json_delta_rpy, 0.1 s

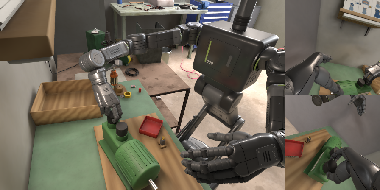R 602 -88 181, -1 1 -100, 0 100 1, 36, tips 14 21 124, 24 72 125, 6 72 125, -10 43 56, -22 42 51. L 566 267 349, 20 -79 -58, -97 -11 -20, 96, tips 15 12 123, 21 -106 124, 4 -106 125, -13 -107 122, -28 -104 102. Base. Camera 831 371 670, -51 -62 -60, -80 60 6

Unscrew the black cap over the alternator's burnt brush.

{"right": {"grip": 0.22}, "left": {"position": {"x": -0.3, "y": -0.3, "z": 0.2}}}
